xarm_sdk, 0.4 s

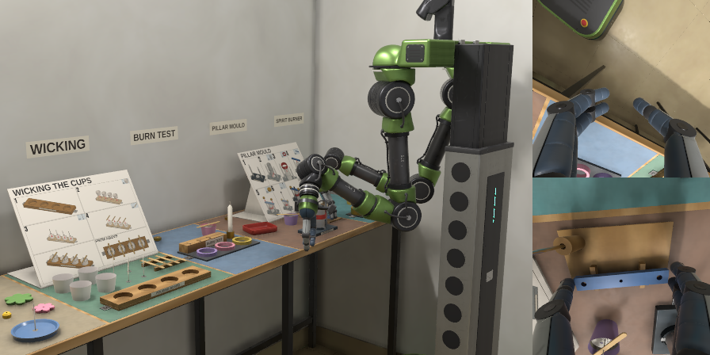R 528 26 828, 0 0 -100, -100 -9 0, 126, tips 0 -75 146, 12 74 146, -12 74 147. L 193 485 871, 1 0 -100, -54 84 0, 33, tips 0 25 146, 12 -25 147, -12 -24 147. Base. Camera -991 1893 1426, 68 -71 -19, -72 -70 0
right.set_servo_cartesian([528.1, 26.4, 828.1, 179.9, -0.2, -84.7])
right.set_gripper_position(850)
right.move_thumb(0.0, -75.2, 145.7)
right.move_index(11.5, 74.1, 146.4)
right.move_middle(-11.5, 73.8, 146.8)
left.set_servo_cartesian([192.6, 485.3, 870.6, -179.8, 0.2, -147.1])
left.set_gripper_position(221)
left.move_thumb(0.0, 25.4, 145.6)
left.move_index(11.5, -24.7, 146.9)
left.move_middle(-11.5, -24.3, 146.6)
base.move(0.0, 0.0, 0.0)

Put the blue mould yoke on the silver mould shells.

right.set_servo_cartesian([528.3, 26.5, 826.6, 180.0, -0.2, -84.7])
right.set_gripper_position(752)
right.move_thumb(0.0, -70.2, 145.7)
right.move_index(11.5, 69.1, 146.4)
right.move_middle(-11.5, 68.8, 146.8)
left.set_servo_cartesian([192.6, 485.2, 870.6, -179.7, 0.2, -147.1])
left.set_gripper_position(220)
left.move_thumb(0.0, 25.5, 145.3)
left.move_index(11.5, -25.0, 146.7)
left.move_middle(-11.5, -24.7, 146.7)
